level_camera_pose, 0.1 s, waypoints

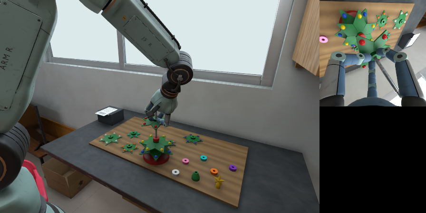R -10 288 607, -26 85 46, -42 -53 74, 18, tips 0 -12 132, 18 8 147, -18 8 147. Base. Camera 482, 0 36 93, 100 0 0
R498572402474585546458447574018t500500500i500500500m500500500 B500500500

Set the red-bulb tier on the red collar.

R497589402473585546457447573004i495500498m504500499 B501500500
